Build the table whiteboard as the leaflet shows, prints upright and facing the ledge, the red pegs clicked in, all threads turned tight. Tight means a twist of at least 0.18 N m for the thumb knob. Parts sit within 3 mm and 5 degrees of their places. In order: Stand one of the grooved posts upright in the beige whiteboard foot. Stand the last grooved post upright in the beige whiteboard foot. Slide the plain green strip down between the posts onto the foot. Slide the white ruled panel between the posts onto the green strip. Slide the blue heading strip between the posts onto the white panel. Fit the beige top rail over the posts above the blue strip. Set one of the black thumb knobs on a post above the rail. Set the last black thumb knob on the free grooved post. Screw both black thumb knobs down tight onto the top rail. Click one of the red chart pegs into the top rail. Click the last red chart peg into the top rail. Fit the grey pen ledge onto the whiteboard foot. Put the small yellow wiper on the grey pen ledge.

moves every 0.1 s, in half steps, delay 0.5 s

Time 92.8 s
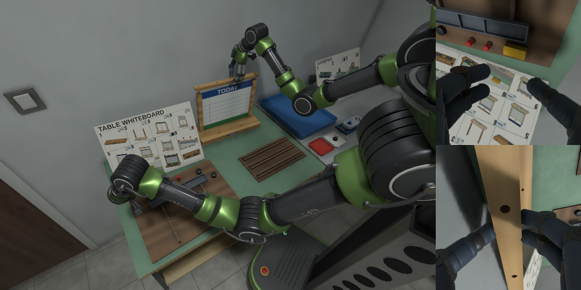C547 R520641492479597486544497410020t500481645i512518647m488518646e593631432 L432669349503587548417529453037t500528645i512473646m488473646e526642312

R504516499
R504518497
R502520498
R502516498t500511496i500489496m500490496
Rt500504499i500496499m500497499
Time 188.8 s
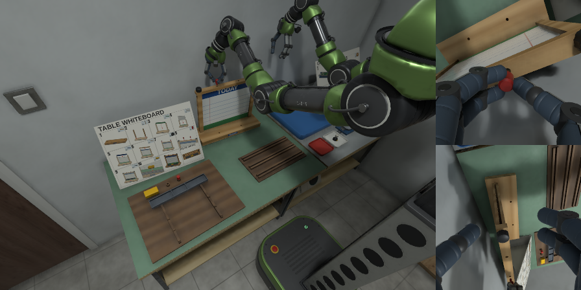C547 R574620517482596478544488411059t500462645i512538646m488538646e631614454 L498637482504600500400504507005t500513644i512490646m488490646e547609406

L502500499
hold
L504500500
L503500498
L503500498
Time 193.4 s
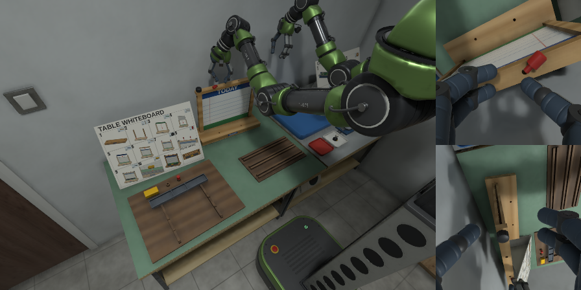C547 R574620517482596478544488411059t500462645i512538646m488538646e631614454 L504636482504600500400504507024t500521646i512480647m488480647e550611406

hold
L501504497
L501494497
L502482499
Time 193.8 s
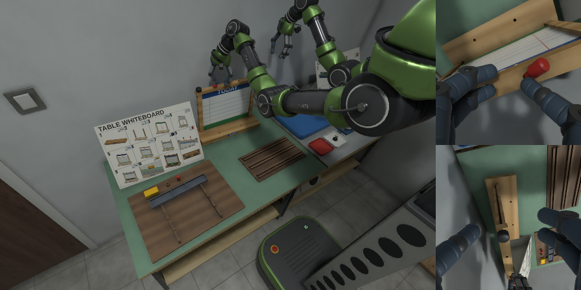C547 R574620517482596478544488411059t500462645i512538646m488538646e631614454 L504640482504600500400504507024t500521645i512480647m488480647e550613405

L502464499
L502452499
L502450496
L502458496
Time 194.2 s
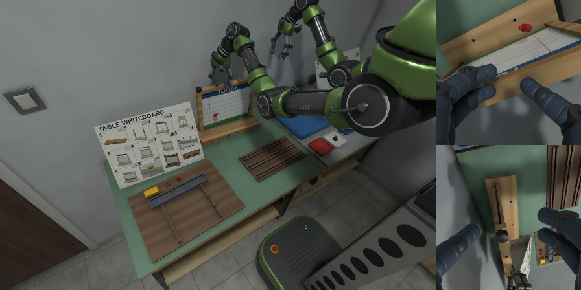C547 R574620516482596478544488411059t500462645i512538646m488538646e631614454 L504642482504600500400504507024t500521645i512480647m488480647e550613404

L502472496
hold
L499494498
hold
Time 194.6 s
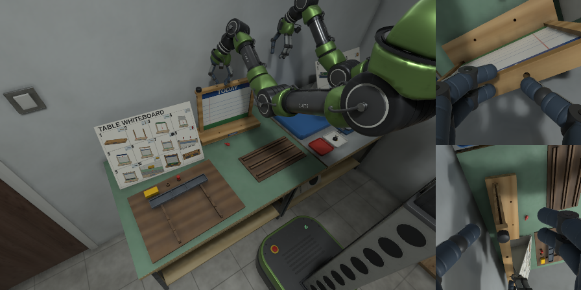C547 R574620517482596478544488411059t500462645i512538646m488538646e631614454 L504638482504600500400504507024t500521645i512480647m488480647e550612405

hold
hold
R493504485t500508500i500492500m500492500 L491496485503498501500
R480510470502502499500t500512500i500488500m500488500 L478494471504494502500
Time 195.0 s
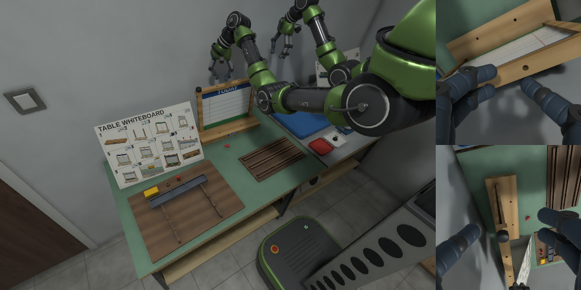C547 R574620516482596478544488411059t500462645i512538646m488538646e631614454 L505632482504600500400504507024t500521645i512480647m488480647e550610406

R460524445504504495500t500512500i500488500m500488500 L456490447508490505500
R441532421506504491500t500510500i500489500m500489500 L438484425510486505500
R427542406508506490500t500507499i500494499m500494499 L422482407513482506500
R415546399508506490500t500502500i500498500m500498500 L413480399515480505500
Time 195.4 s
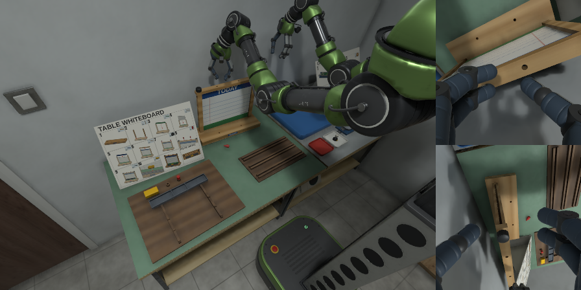C547 R574620517482596478544488411059t500462645i512538646m488538646e631614454 L504632482504600500400504507024t500521645i512480647m488480647e550610407

R413552399508508490500t500506499i500495499m500495499 L410482395515480505500
R412554401506506491500t500516494i500487496m500487496 L412482397515480505500
R413558403508506493500t500502500i500498500m500498500 L412482397514480508500
R416560404508506493500t500509497i500492498m500492498 L413480399514480508500
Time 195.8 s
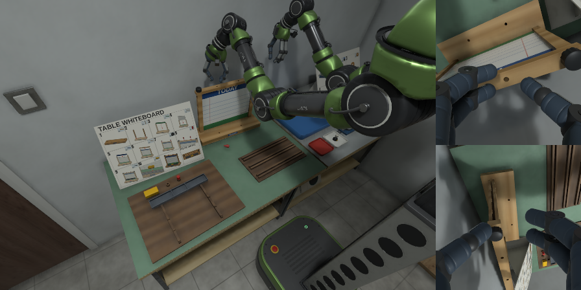C547 R567624508485597481542488410032t500475645i512524647m488524646e628617449 L497631474502600505400502501024t500521645i512480647m488480647e547614402

R418564404509506492500t500491504i500506503m500506503 L413480399514480508500
R420568403509506492500i500505502m500505502 L412480397516480507500
R423572404509506492500 L412478397516478507500
R424574406508506493500 L412478397516478507500
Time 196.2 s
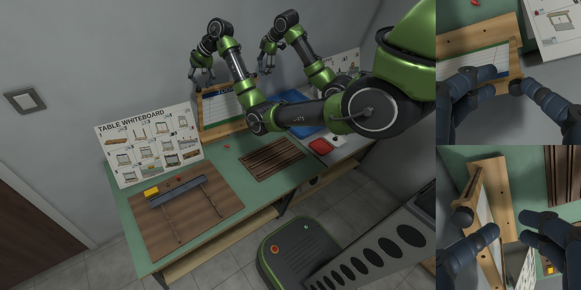C547 R552633492489598485537490408013t500486642i512516644m488516644e621622437 L482628457498599514401499490024t500521645i512480647m488480647e541621393

R425576408509506495500 L414480398514478508500
R427576411509506495500 L414480398514480508500
R429576414509506495500 L415480399514480508500
R433572421509506495500 L413478399516480507500
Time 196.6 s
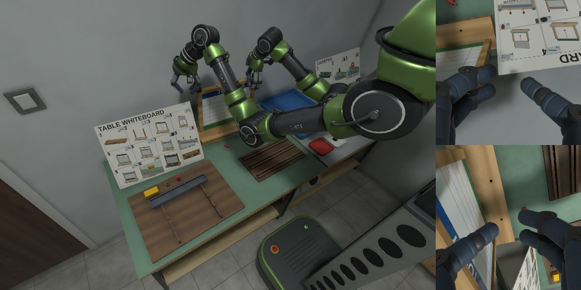C547 R538644476494599491534493406022t500480645i512519647m488519646e616624426 L466625440492597522403497478024t500521645i512480647m488480647e535625383

R445560437507506496500 L413480399516480507500
R460542454506504499500 L414480400516480507500
R480522475 L417480403514480508500
R493508488 L423480409514480508500
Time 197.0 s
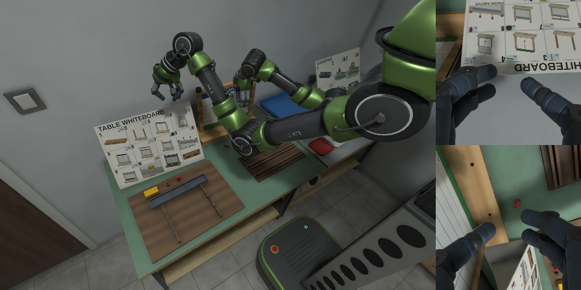C547 R525657461498600496530496405026t500478646i512521647m488521647e611624416 L451622423485595529406495466024t500521645i512480647m488480647e528627374

L440484424510484505500
L457488444508488505500
L477492470
hold
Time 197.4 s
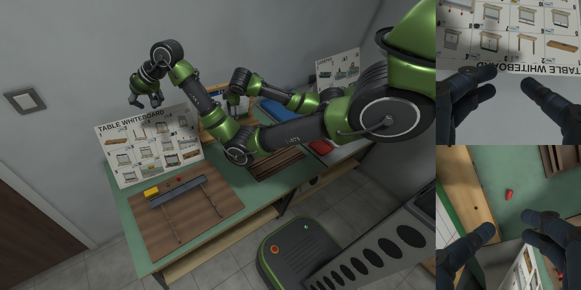C547 R516667451500600500527499404026t500478646i512521647m488521647e604620410 L436619407478591535411496455024t500521645i512480647m488480647e521626365

L500496496
hold
hold
hold
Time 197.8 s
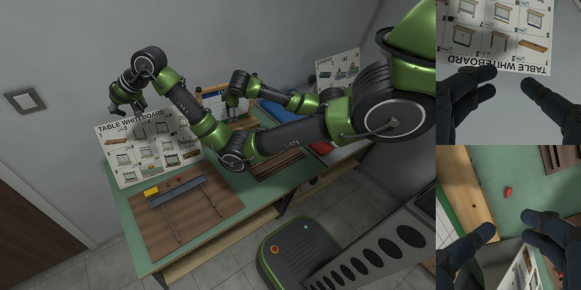C547 R515667450500600500527500404026t500478646i512521647m488521647e604619409 L425616395472588538415496447024t500521645i512480647m488480647e516625359

hold
L505498501
hold
L505496501
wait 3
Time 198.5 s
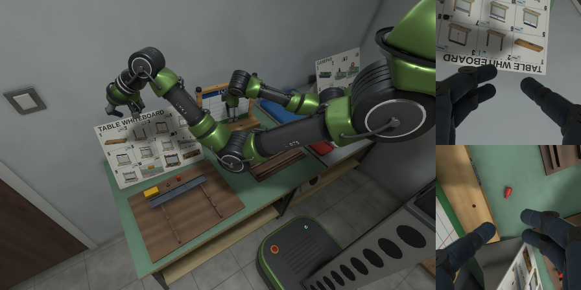C547 R515668450500600500527500404026t500478646i512521647m488521647e604619409 L424616394471588539416496446024t500521645i512480647m488480647e516625358

L504498500
R504506500e494500501 L504504500e498506501
R504518500e494514501 L504518500e498518501
R504534500e494530501 L503534498e498534501
R502550499e496542500 L503550498e500548500
R502562499e496548500 L502562499e503556498
R502560499e496548500 L503560501e502556499
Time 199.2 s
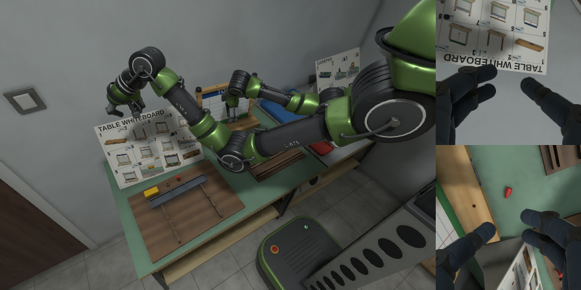C547 R515668450500600500527500404026t500478646i512521647m488521647e604619409 L424616394471588539416496446024t500521645i512480647m488480647e516625358

R503556498e497548502 L504556500e500554500
R504550500500500500500e497548502 L504550500e498552501
R504550500e497548502 L503550498e498552501
R504550500e497548502 L503550498e498552501
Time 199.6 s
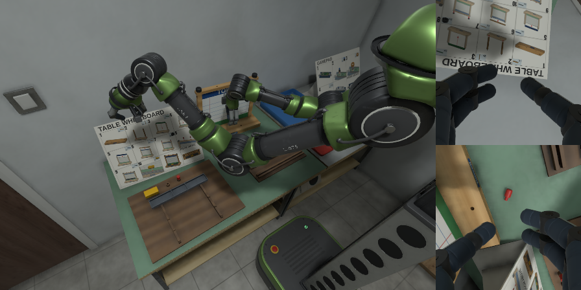C547 R515673450500600500527500404026t500478646i512521647m488521647e604624409 L425621394471588538416496446024t500521645i512480647m488480647e516629358

R502550499e497548502 L502548499e498550501
R502552499e496548500 L503550501e498552501
R502550499e496550500 L504550500e498552501
R503552498e497550502 L504552500e498554501
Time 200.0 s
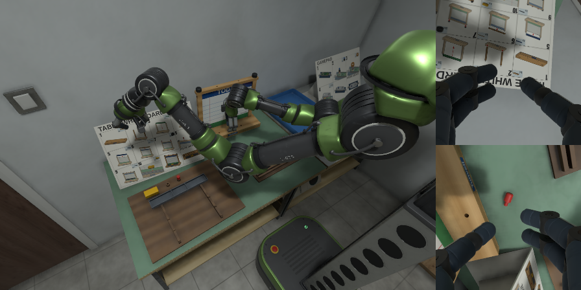C547 R515683450500600500527500404026t500478646i512521647m488521647e604633409 L424631394471588539416496446024t500521645i512480647m488480647e517639358

R504550500e497550502 L503550498e498552501
R504544500e497550502 L503544498e494548501
R504530500e497540502 L502530499e492538502
R502516499
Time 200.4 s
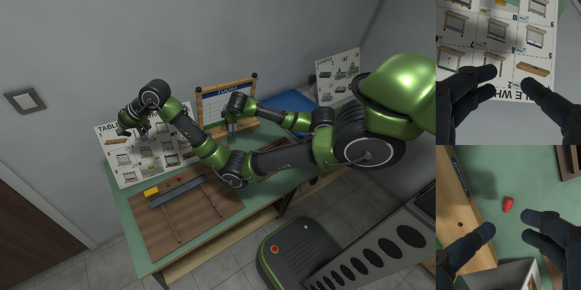C547 R515692450500600500527500404026t500478646i512521647m488521647e604642409 L424640394471588539416496446024t500521645i512480647m488480647e517648358

R502504499
hold
hold
hold
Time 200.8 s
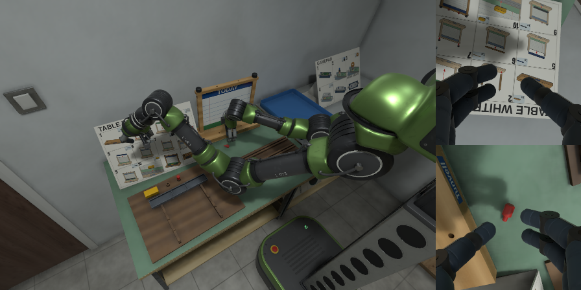C547 R515700450500600500527500404026t500478646i512521647m488521647e604651409 L425649394471588539416496446024t500521645i512480647m488480647e517657358

hold
R504512500500502500500
R504524500500506500500
R504542500500508500500
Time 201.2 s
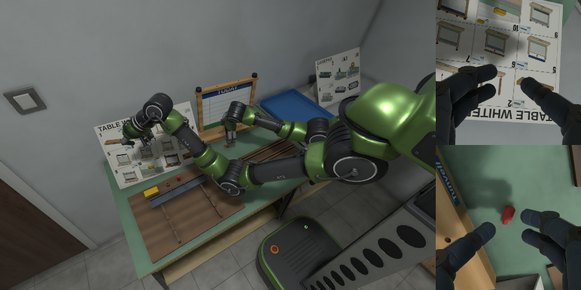C547 R515702450500600500527500404026t500478646i512521647m488521647e603654409 L424651394471588539416496446024t500521645i512480647m488480647e516659358

R504550500500508500500
R504550500500506500500
R504542500
R503530498501502502500
R503520498
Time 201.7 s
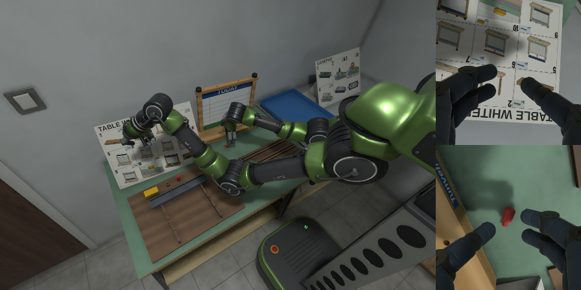C547 R516704450500600500526500403026t500478646i512521647m488521647e604654409 L424651394471588539416496446024t500521645i512480647m488480647e516659358

R503512498
hold
hold
Rt500505500i500495500m500496500
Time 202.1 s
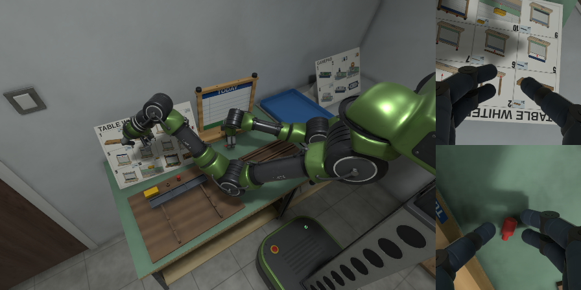C547 R516712450501600500522500403026t500478646i512521647m488521647e603653409 L424651394471588539416496446024t500521645i512480647m488480647e516659358

Rm500495500
Rt500506500i500494500m500495500
Rt500506500i500494500m500495500
Rt500506500i500494500m500495500
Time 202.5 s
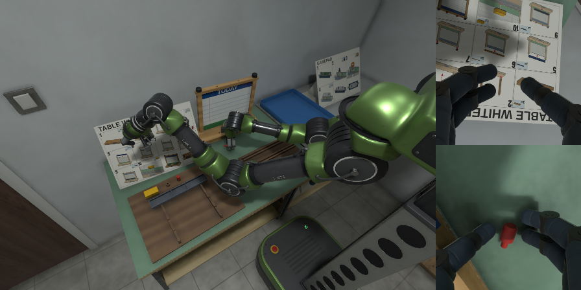C547 R516715450500600500522500402026t500478646i512521647m488521647e603654409 L424651394471588539416496446024t500521645i512480647m488480647e516659358

Rt500506500i500494500m500495500
Rt500501500i500494500m500499500
Ri500494499
Ri500494499
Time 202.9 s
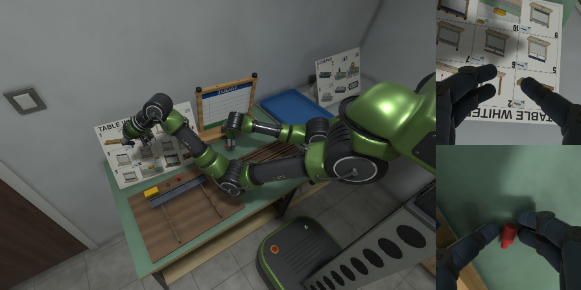C547 R516715450500600500522500402017t500483646i512516647m488517647e603654409 L424651394471588539416496446024t500521645i512480647m488480647e516659358

Rt500506498i500498499m500495498
Rt500509497i500498499m500493498
Ri500498499
R503496501m500492498
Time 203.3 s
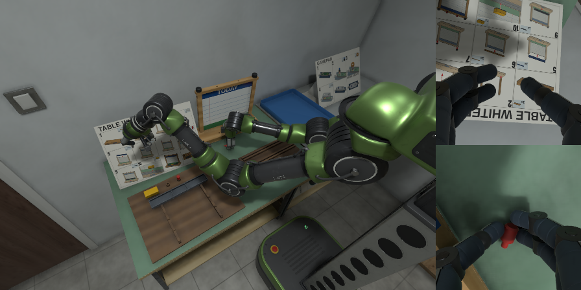C547 R516715450500600500522500402008t500487646i512510647m488514647e603654409 L424651394471588539416496446024t500521645i512480647m488480647e516659358

R502490499i500499499
R502482499t500505498m500492497
R502470499m500490496
R504462500
